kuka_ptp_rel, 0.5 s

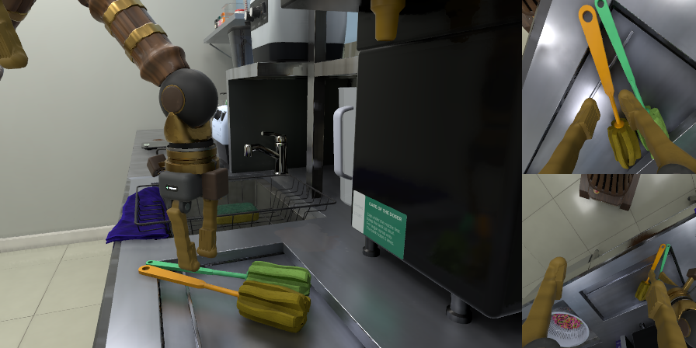R joints 123 -5 91 64 120 102 -108, 423 83 1107, 0 0 -100, 0 100 0, 100. L joints 133 6 -4 91 -2 -41 -4, 510 293 852, 0 0 -100, -3 100 0, 26. Torso joints 306. Camera 801 -69 1072, -45 86 -23, 89 46 -2

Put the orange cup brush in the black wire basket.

L: PTP_REL {A1 -3.66, A2 0.24, A3 0.24, A4 -0.60, A5 0.03, A6 3.04, A7 -0.08}
